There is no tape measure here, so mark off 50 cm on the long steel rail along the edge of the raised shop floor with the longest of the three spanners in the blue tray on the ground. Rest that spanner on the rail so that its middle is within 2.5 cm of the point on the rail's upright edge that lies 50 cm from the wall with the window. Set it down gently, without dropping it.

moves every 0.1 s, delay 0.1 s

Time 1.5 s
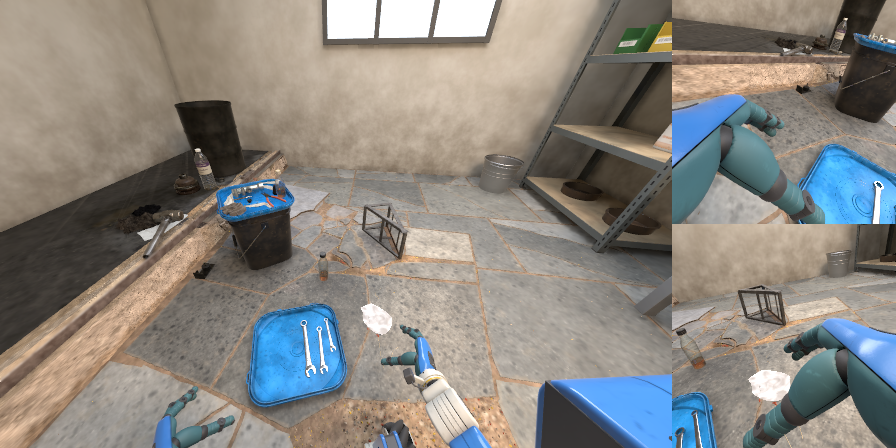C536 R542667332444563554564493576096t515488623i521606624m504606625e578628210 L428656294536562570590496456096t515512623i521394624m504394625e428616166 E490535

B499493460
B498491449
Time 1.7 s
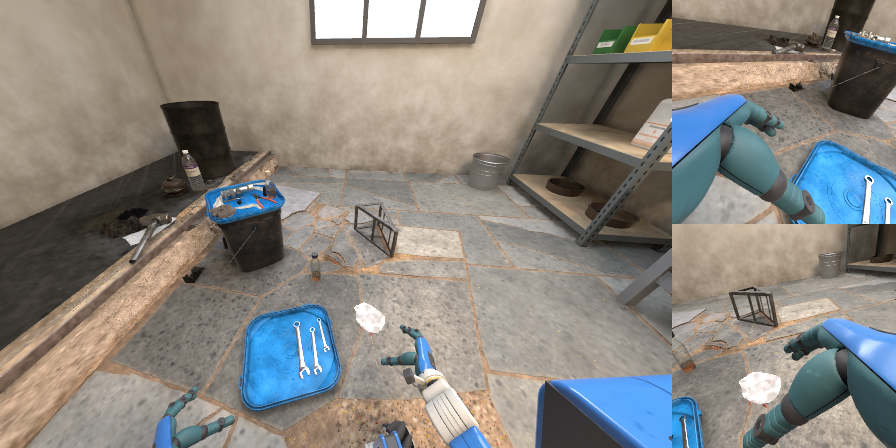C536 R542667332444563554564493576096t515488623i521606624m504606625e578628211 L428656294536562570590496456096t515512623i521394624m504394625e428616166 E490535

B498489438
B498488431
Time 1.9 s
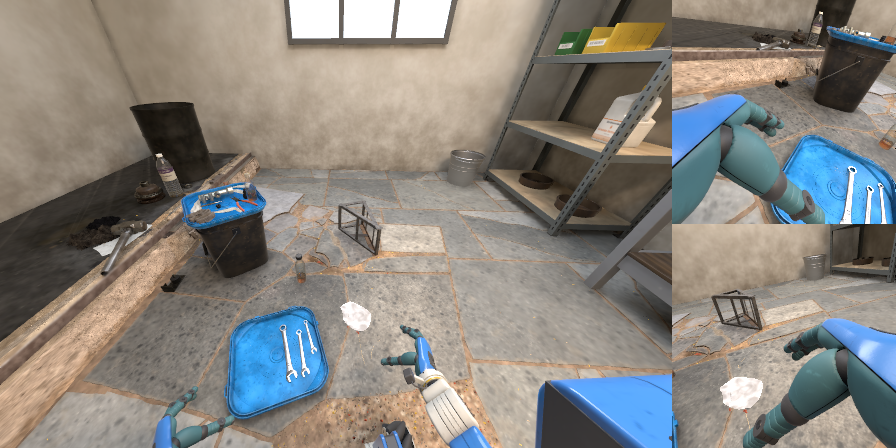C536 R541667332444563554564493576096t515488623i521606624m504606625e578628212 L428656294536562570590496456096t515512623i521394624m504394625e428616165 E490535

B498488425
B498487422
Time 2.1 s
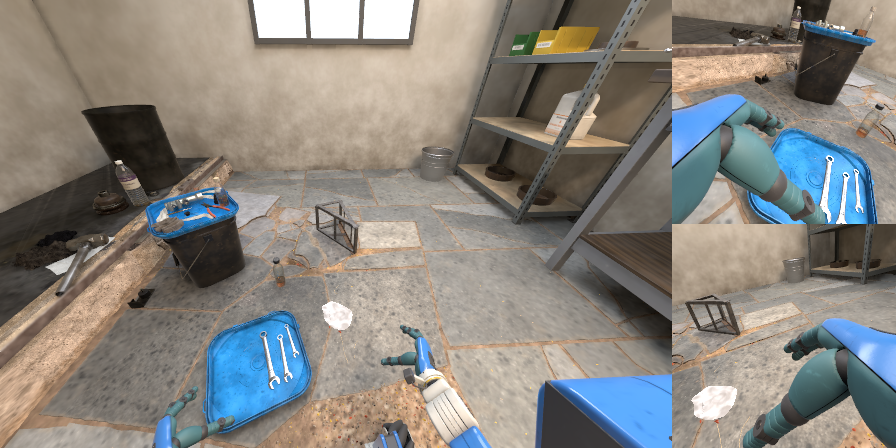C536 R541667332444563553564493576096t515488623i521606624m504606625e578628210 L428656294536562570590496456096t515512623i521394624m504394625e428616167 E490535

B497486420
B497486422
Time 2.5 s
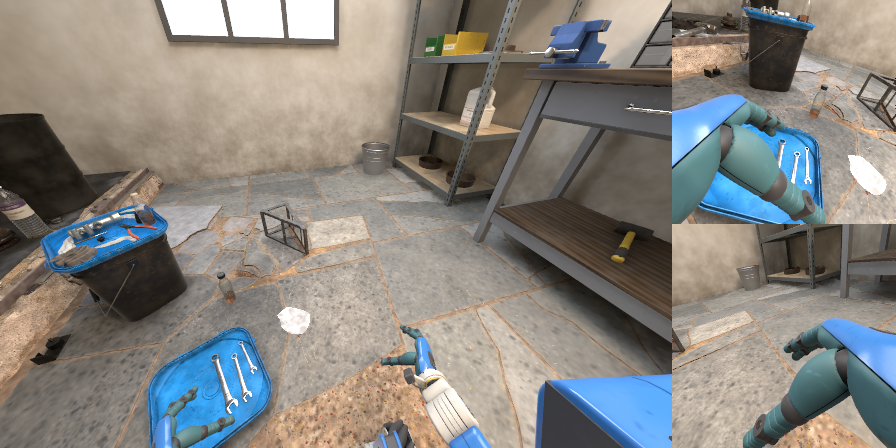C536 R541667332444563553564493576096t515488623i521606624m504606625e578628212 L428656294536562570590496456096t515512623i521394624m504394625e428616165 E490535

B498490438
B499491447
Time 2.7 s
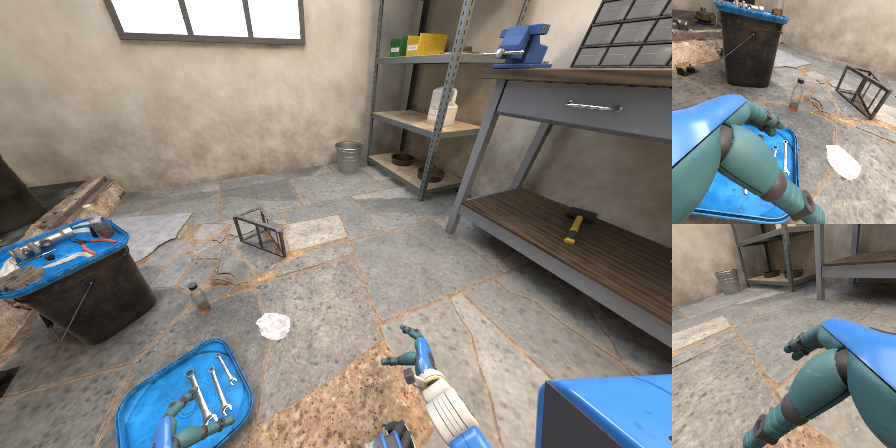C536 R541667332444563553564493576096t515488623i521606624m504606625e578628210 L428656294536562570590496456096t515512623i521394624m504394625e427616167 E490535

B499493458
B499495470
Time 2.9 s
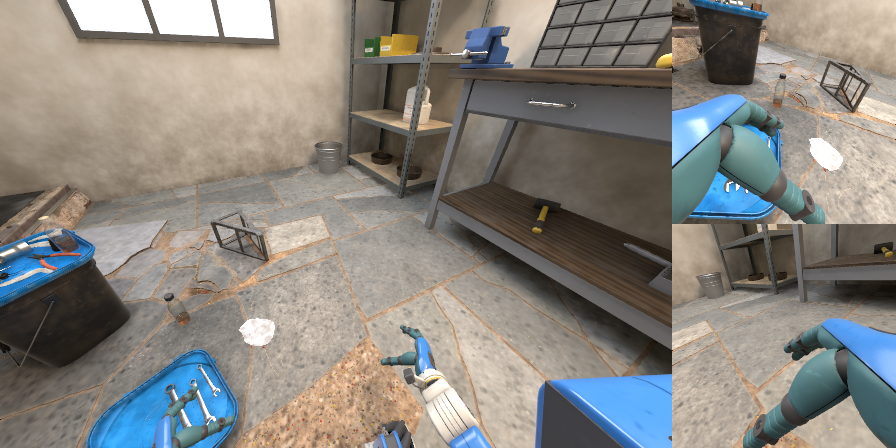C536 R541667332444563553564493576096t515488623i521606624m504606625e578628210 L428656294536562570590496456096t515512623i521394624m504394625e428616166 E490535

B499497483
hold
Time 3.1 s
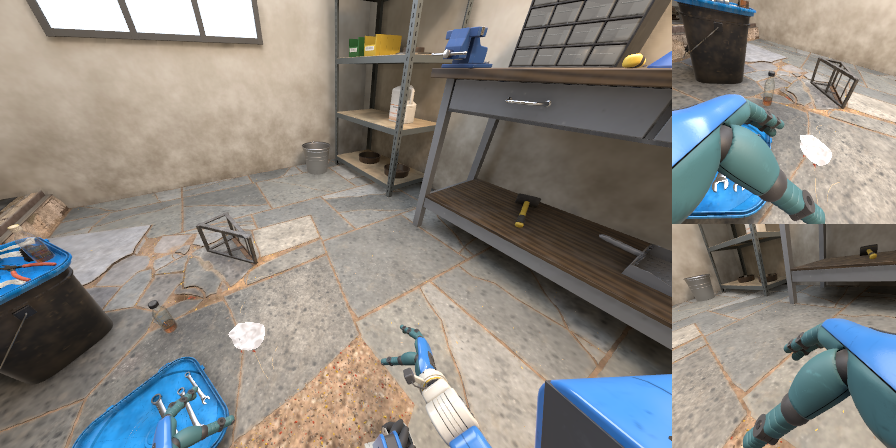C536 R541667332444563554564493576096t515488623i521606624m504606625e578628210 L428656294536562570590496456096t515512623i521394624m504394625e427616167 E490535

hold
hold
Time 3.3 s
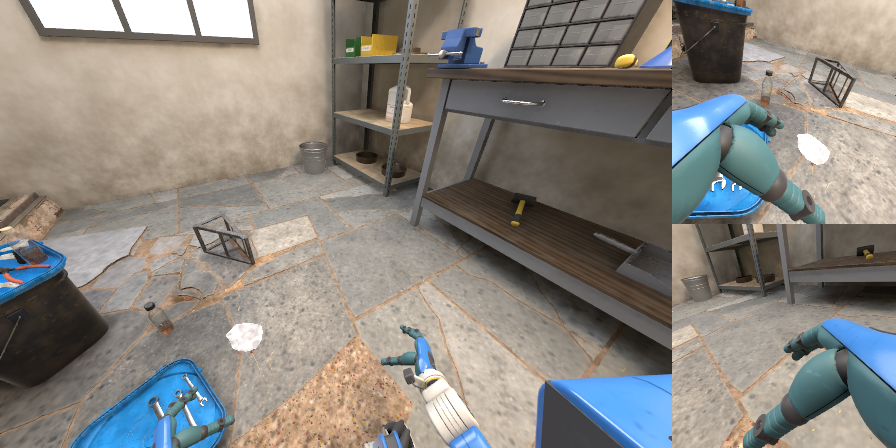C536 R541667332444563554564493576096t515488623i521606624m504606625e578628210 L428656294536562570590496456096t515512623i521394624m504394625e427616167 E490535

hold
hold
hold
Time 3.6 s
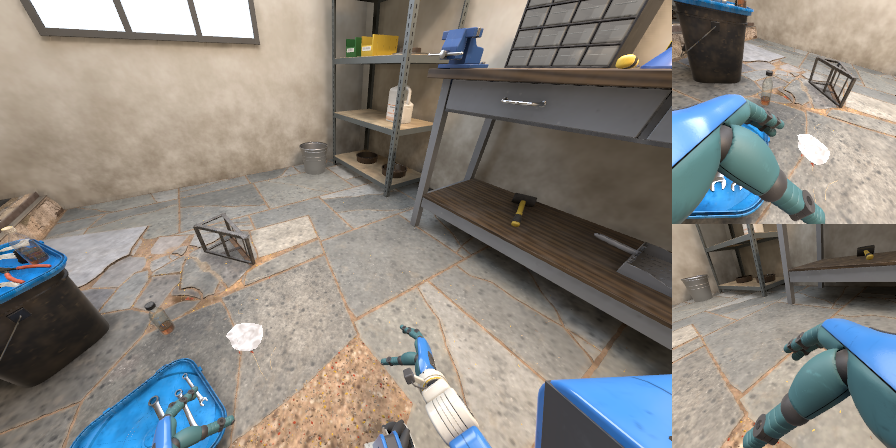C536 R541667332444563554564493576096t515488623i521606624m504606625e578628210 L428656294536562570590496456096t515512623i521394624m504394625e427616167 E490535

Li498500500m500512501
Li496500500m500543488
Li495500500m501558464
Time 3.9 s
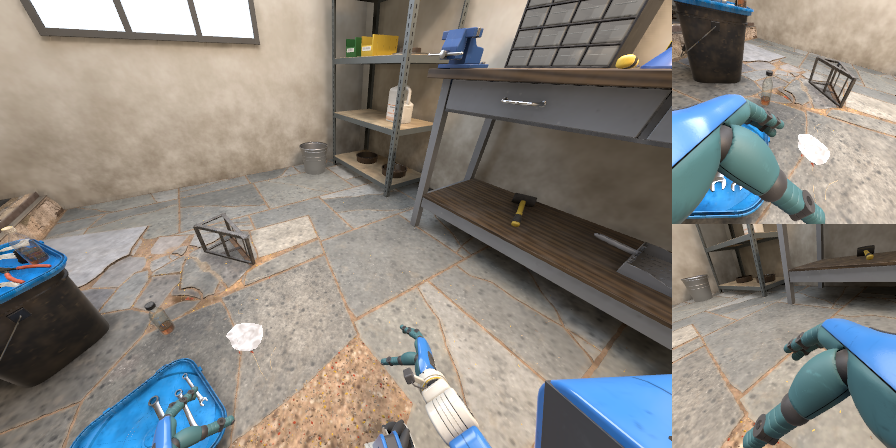C536 R541667332444563554564493576096t515488623i521606624m504606625e578628210 L428656294536562570590496456093t515512623i519395624m504413624e427616167 E490535

Lm502542455
Li498500500m502518467
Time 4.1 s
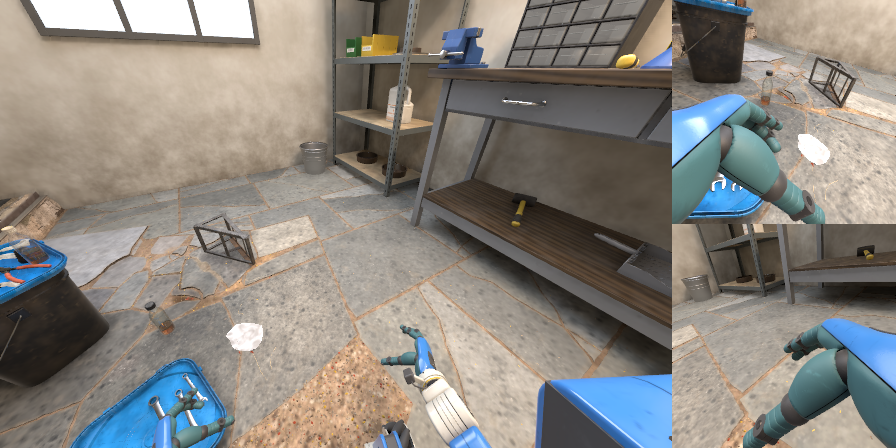C536 R541667332444563554564493576096t515488623i521606624m504606625e578628210 L428656294536562570590496456073t515512623i516396624m505452592e427616167 E490535

Lm501504486
Lm500502493
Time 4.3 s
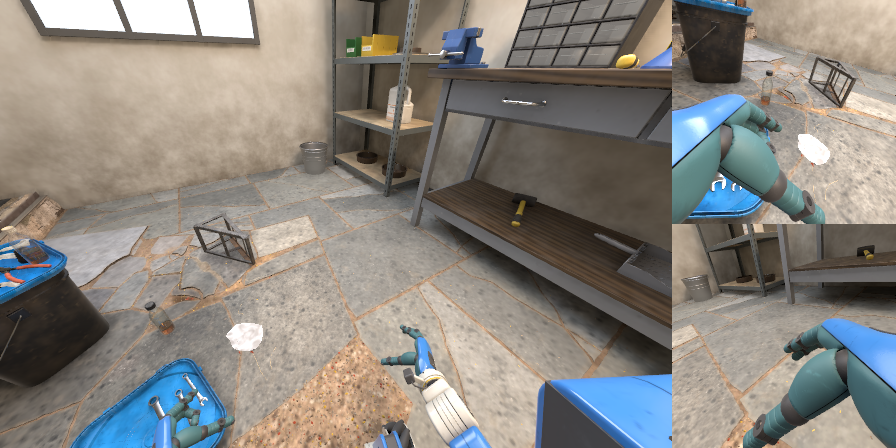C536 R541667332444563554564493576096t515488623i521606624m504606625e578628210 L428656294536562570590496456072t515512623i516395624m506456580e427616167 E490535

Lm500501495
R500497500 L499502502501503502500t500490501i500510501m500500497
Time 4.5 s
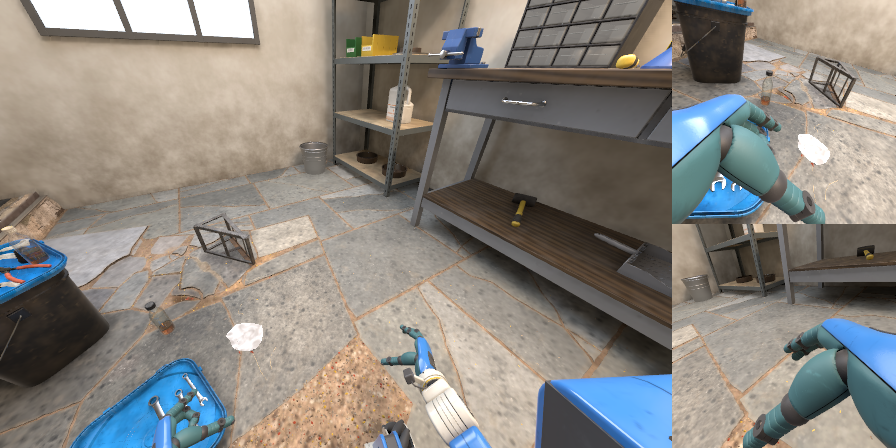C536 R541667332444563554564493576096t515488623i521606624m504606625e578628210 L428656294536562570590496456072t515512623i516395624m506456576e427616167 E490535

R500492500502499501500 L496508506503510506500t500488501i500511501
R500485500504498503500 L493513511505518511500t500487500i500513499
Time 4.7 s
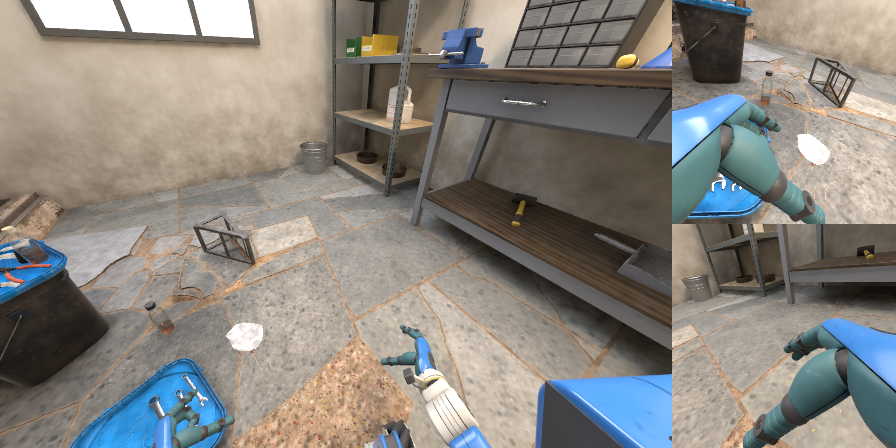C536 R541666332444563554564493576096t515488623i521606624m504606625e578628209 L428656294537562569589498454063t515506624i516401625m506457575e425616168 E490535

R499480500505497504500 L490517514506525516500t500490496i500513489
R498477500506497504500 L488518515506529519500t500489490i500515483
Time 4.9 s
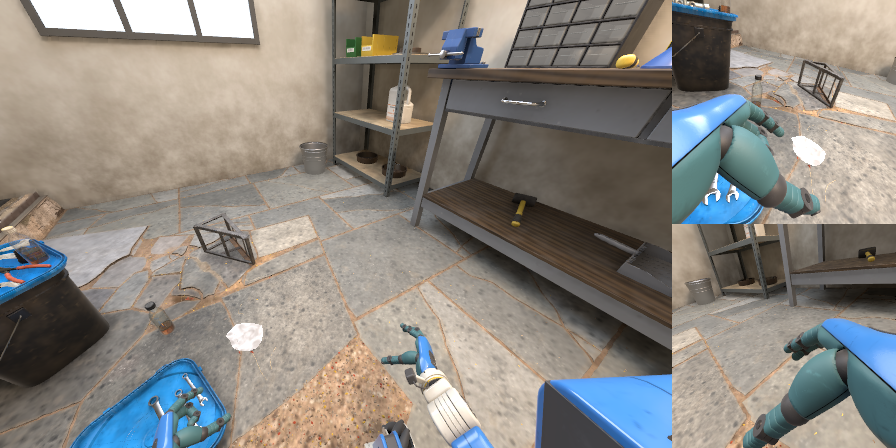C536 R541663332441560555563492577096t515488623i521606624m504606625e580627209 L426660297541562566581508442051t515498624i516410624m506456575e415615171 E490535

R496475501507496505500 L486518513506532520500t501488484i501511486
R495473502509495506500 L483517512505534521500t501490486i501510493
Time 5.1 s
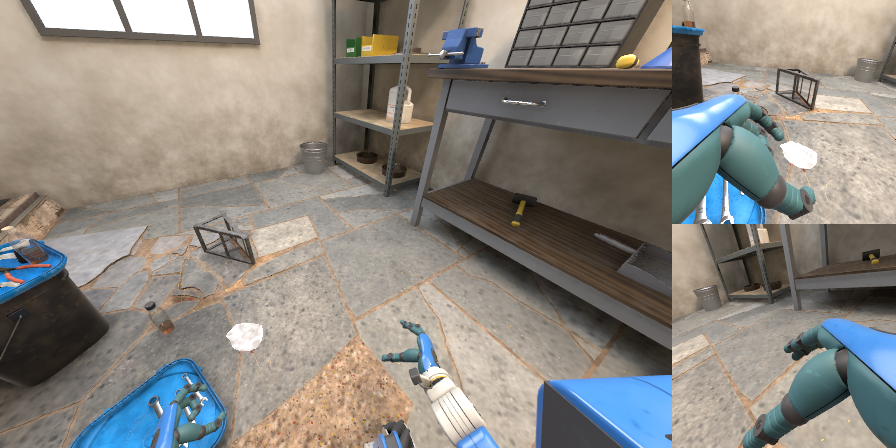C536 R541658332438556556562490578096t515488623i521606624m504606625e582626208 L424664299546566560565521427037t516490618i516421611m506456575e404613176 E490535

R493473502510495507500 L480517510503534522500t501488492i501509498
R491473502510495507500 L476518509501533523500t499497498i500501499
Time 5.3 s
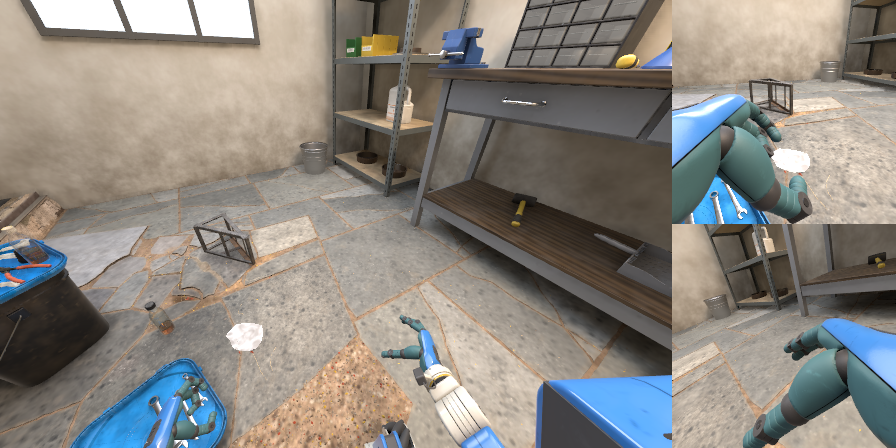C536 R539653333434549557559488580096t515488623i521606624m504606625e583625208 L421668302549571551542532415027t517484608i516427608m506456575e391609184 E490535

R488474503510495507500 L472521506499533523500t500491497i501507497m500500498
R486475504510494507500 L467523505497532524500t500498499i500502500m500500499e456471550
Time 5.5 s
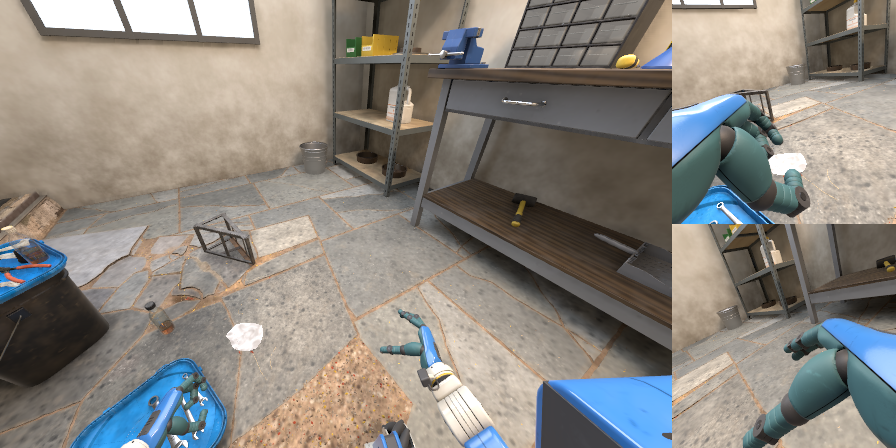C536 R537647333430542558557485581096t515488623i521606624m504606625e583625208 L416672303547578540516537409023t516480607i517428607m506456574e381603193 E490535

R484476504510494508500 L461527504494531525500t501498500e463472553
R484477505510494507500 L455531504491529526500t501500501m500500501e471475554
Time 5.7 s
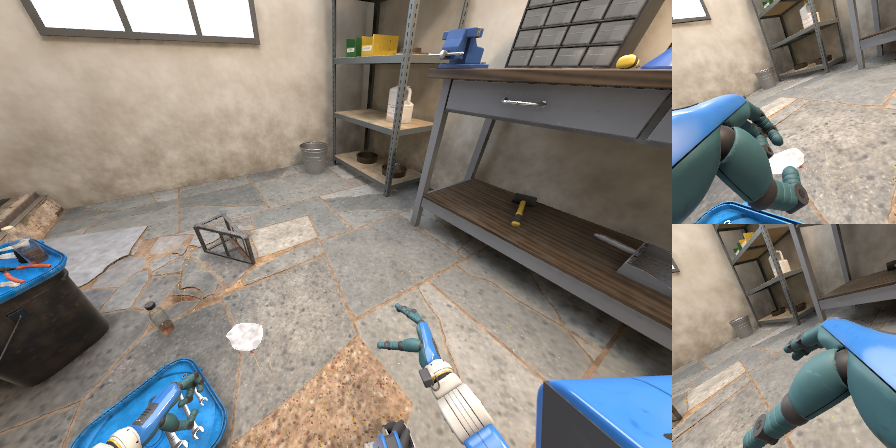C536 R534642334426535557555482582096t515488623i521606624m504606625e583626210 L409677303541587529489536407018t517476606i517432607m506456573e374598203 E490535

R483478505510495507500 L449534503489527526500t500494499i501507498m500500499
R483481505509496506500 L449535501488522525500t500499500i500499500m500500501
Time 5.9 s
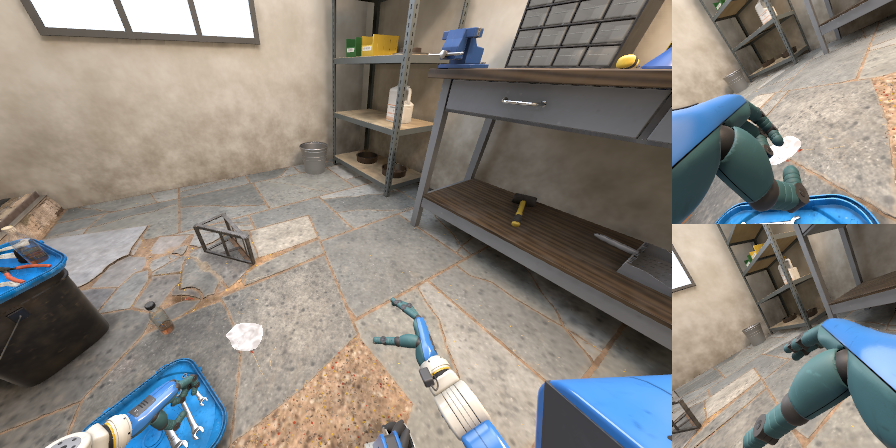C536 R530636336421525556552478583096t515488623i521606624m504606625e582627211 L396687304525596513460522411016t517475606i517433607m506456574e370594214 E490535

R483483505507496505500 L450534501488518523500
R485486504506497504500 L455531500488514520500i499497501m500500501
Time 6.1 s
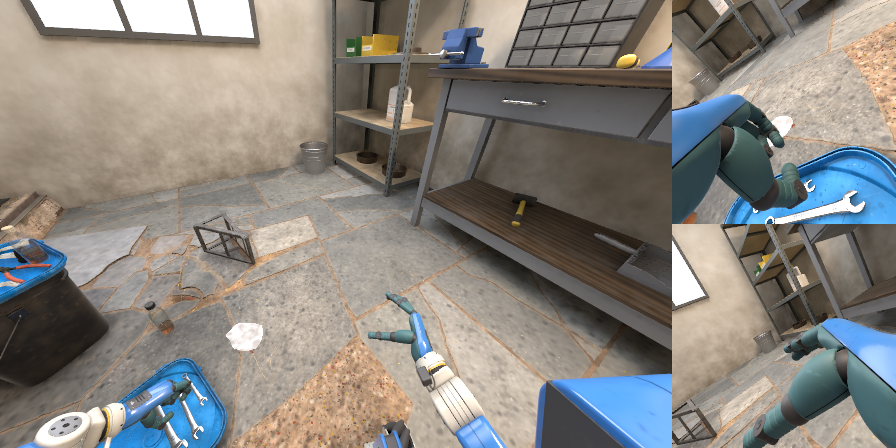C536 R526633337419520555551476583096t515488623i521606624m504606625e581628213 L385694303510599503446508416016t517474606i517432607m506456574e368593224 E490535

R487488503505497504500 L463527500490510516500
R491491502 L475519500493506511500
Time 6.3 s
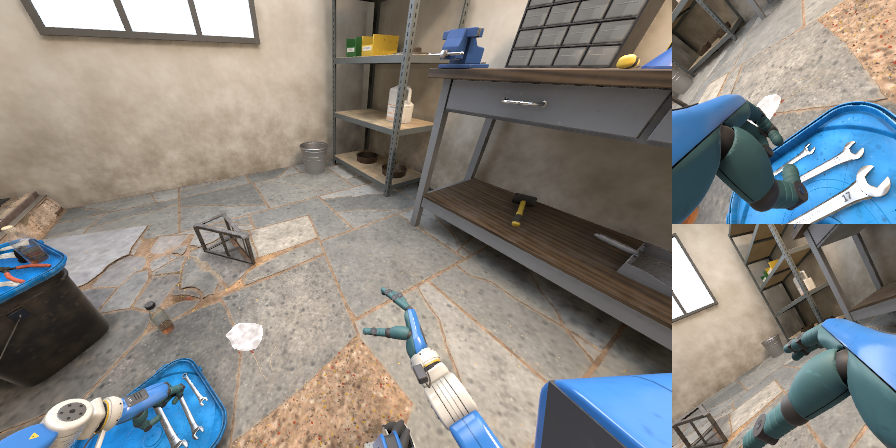C536 R524631337418516555550474583096t515488623i521606624m504606625e579629214 L378699303501600496440497420017t517475606i517431607m506456574e369593231 E490535

R496495501501499501500 L489509500
L497501501499500502500
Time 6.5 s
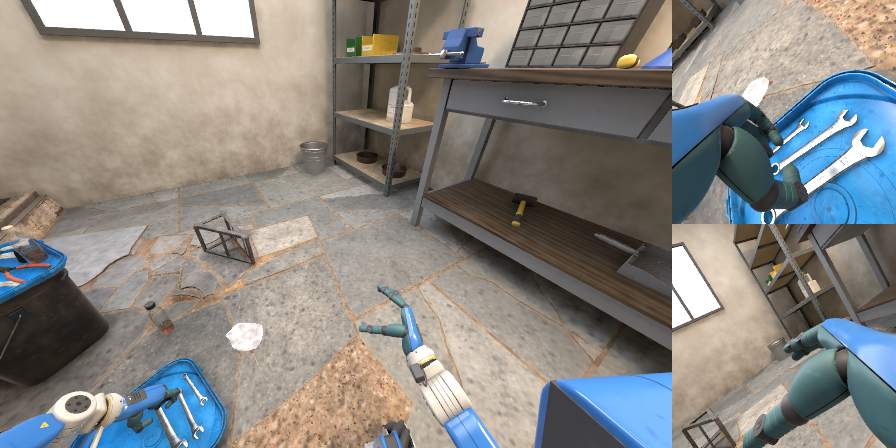C536 R522629338417515554549474583096t515488623i521606624m504606625e579630215 L373703303494600492438490422017t517475606i517431608m506456574e370594234 E490535

R500499500
hold
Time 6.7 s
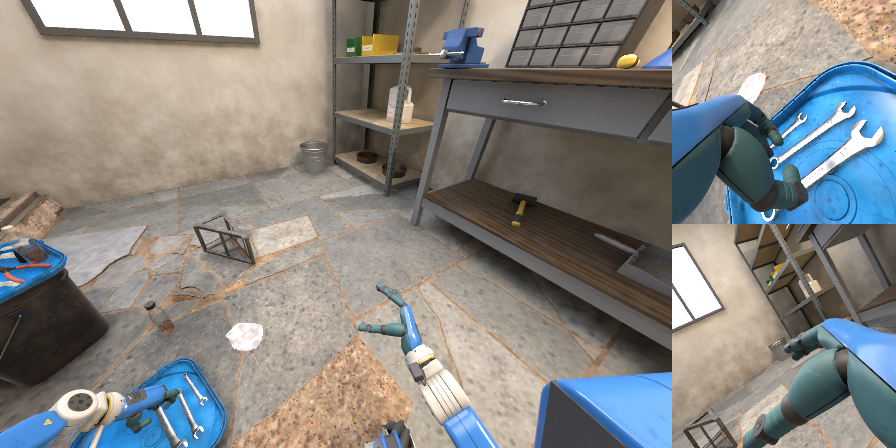C536 R522629338417514554549473583096t515488623i521606624m504606625e579630215 L373703303494599492438490422017t517475606i517431608m506456574e370594234 E490535

hold
hold
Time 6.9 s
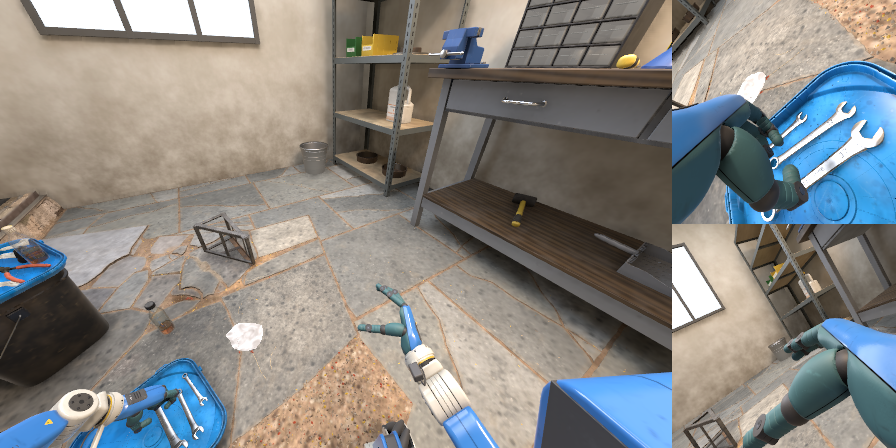C536 R522629338417514554549473583096t515488623i521606624m504606625e579630215 L373703303494599492438490422017t517475606i517431608m506456574e370594234 E490535

R501498499 L501497500
L501496500
hold
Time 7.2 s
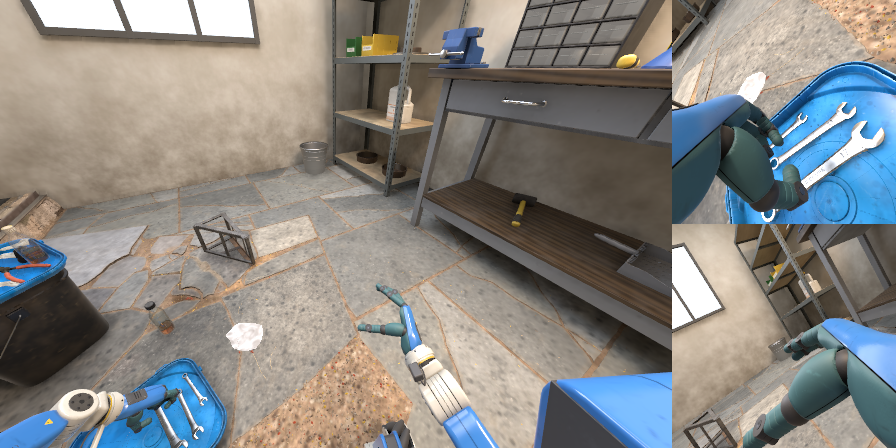C536 R522629338417514554549473583096t515488623i521606624m504606625e579630215 L373702303494599492438490422017t517475606i517431608m506456574e370594234 E490535

R501498500
hold
hold
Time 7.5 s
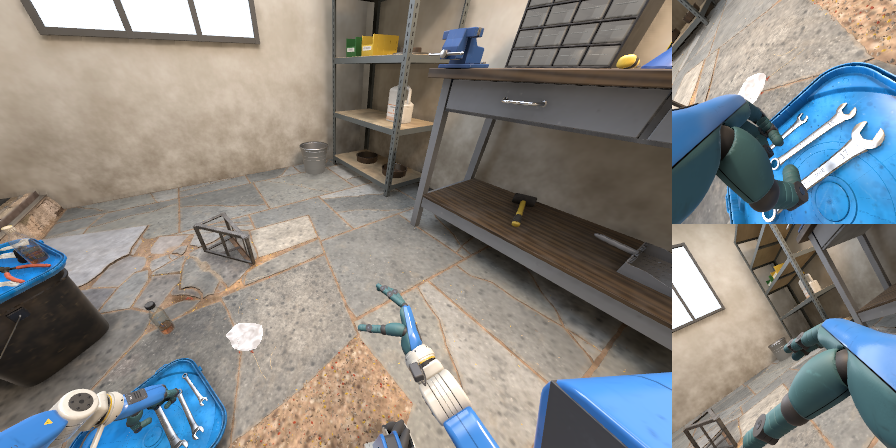C536 R522629338417514554549473583096t515488623i521606624m504606625e579630215 L374702303494599492438490422017t517475606i517431608m506456574e370594234 E490535

L499505498
L499513496
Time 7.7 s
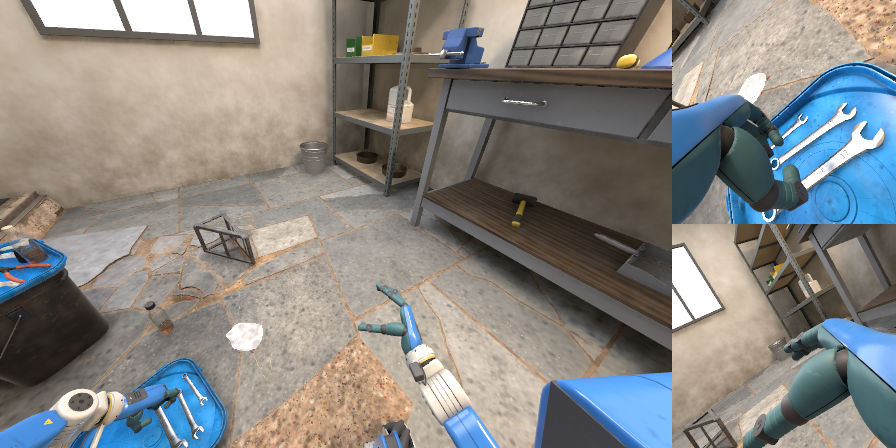C536 R522629338417514554549473583096t515488623i521606624m504606625e579630215 L373703303494599492438490422017t517475606i517431608m506456574e370594234 E490535

L499521495
L498524495
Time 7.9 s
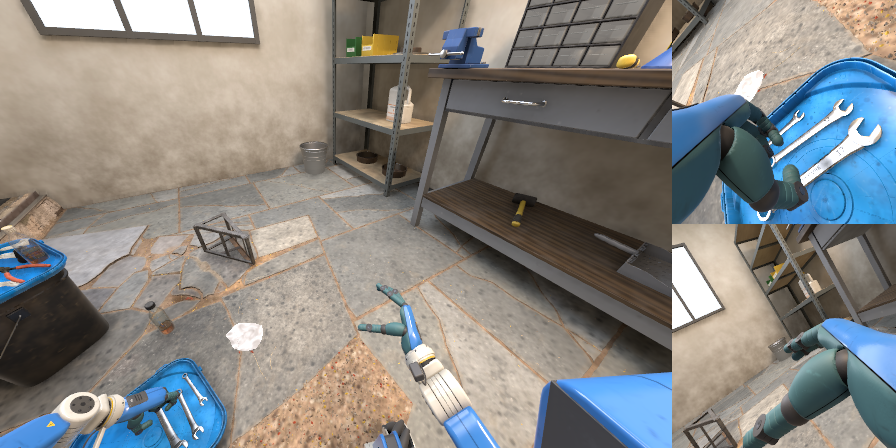C536 R522629338417514554549473583096t515488623i521606624m504606625e579630215 L373709302494599492438490422017t517475606i517431608m506456574e372598234 E490535

L498525496
L498525497
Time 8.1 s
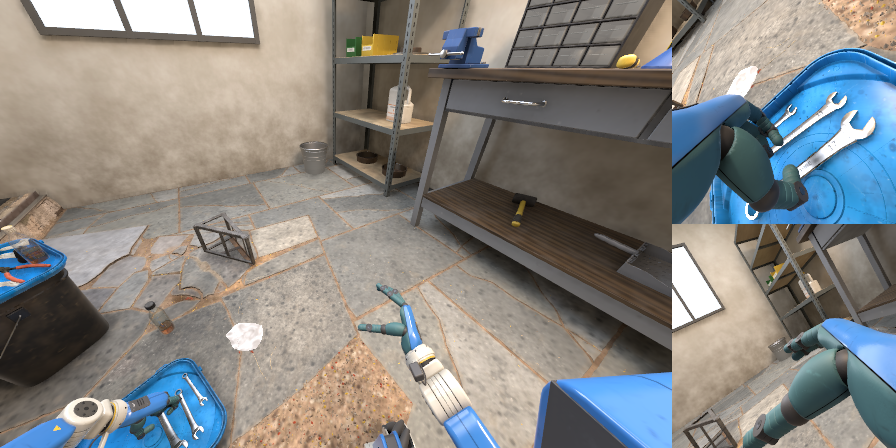C536 R522629338417514554549473583096t515488623i521606624m504606625e579630215 L373713301494599492438490422017t517475606i517431608m506456574e375603235 E490535

L500523498
L500519499
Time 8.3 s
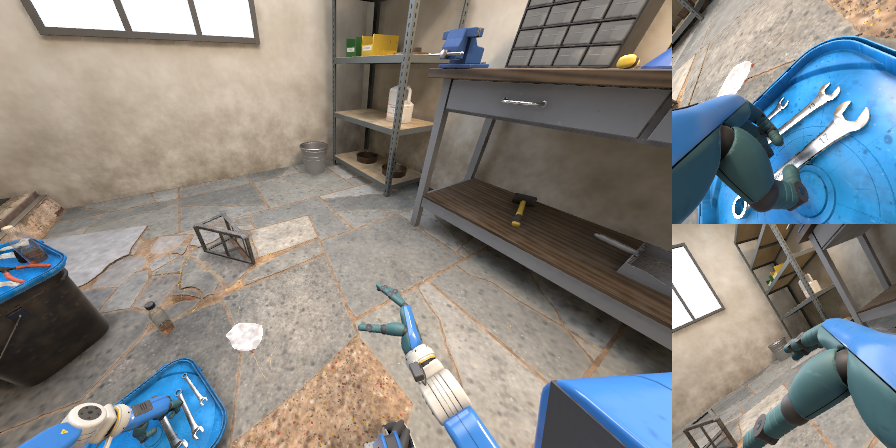C536 R522629338417515554549473583096t515488623i521606624m504606625e579630215 L372718301494599492438490422017t517475606i517431608m506456574e379607237 E490535

L500514499
L499510500
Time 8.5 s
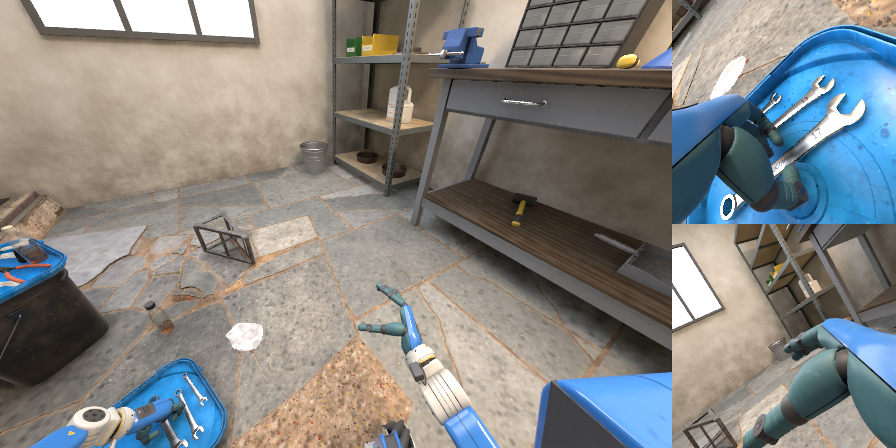C536 R522629338417514554549473583096t515488623i521606624m504606625e579630215 L372722300494599492438490422017t517475606i517431608m506456574e381610239 E490535

L500505500
hold
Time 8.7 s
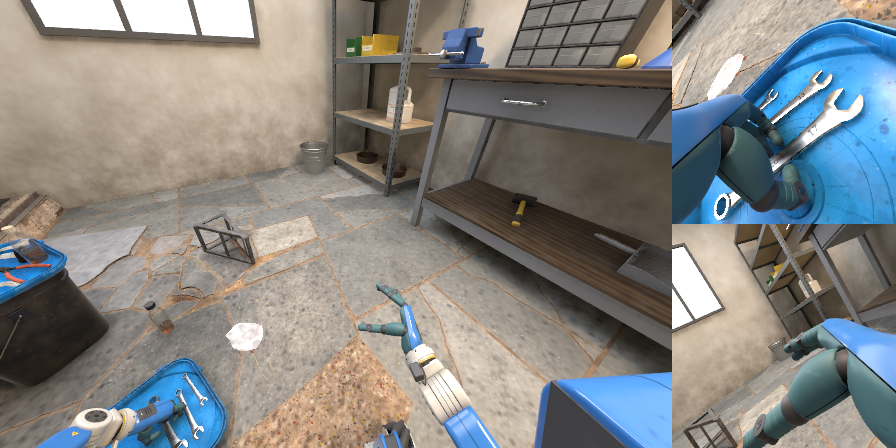C536 R522629338417514554549473583096t515488623i521606624m504606625e579630215 L372722301494600492438490422016t517475606i517432607m506456574e382611240 E490535

Li500499501
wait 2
L500502499t500495501i500504501
L501503499
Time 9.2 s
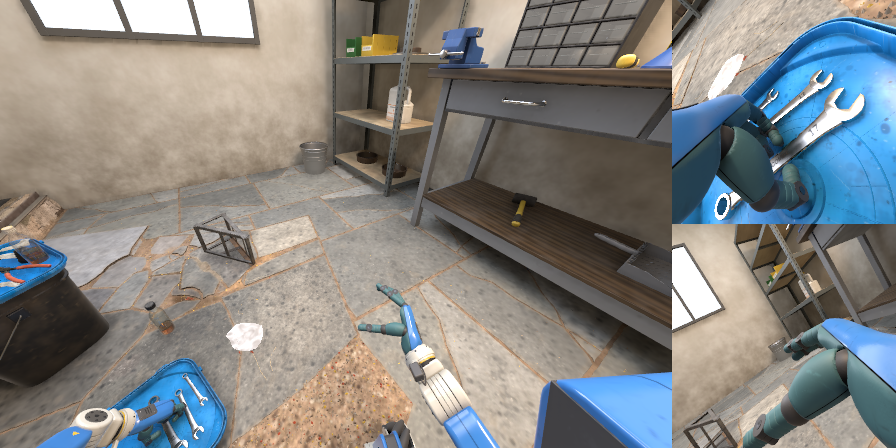C536 R522629338417514554549473583096t515488623i521606624m504606625e579630215 L372722301494600492438490422015t517475606i517432607m506456574e382611240 E490535

Li500504501
Li500505500
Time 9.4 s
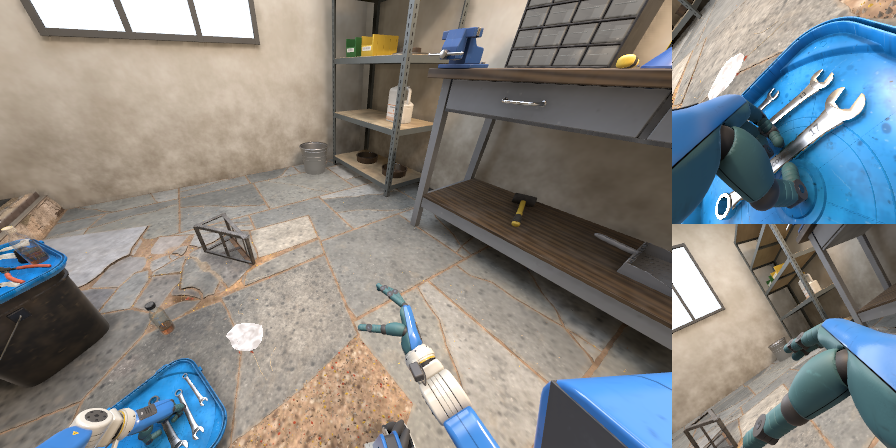C536 R522629338417514554549473583096t515488623i521606624m504606625e579630215 L372722301494600492438490422011t517472606i518435608m506457574e382611240 E490535

hold
Lt500502500i500505500
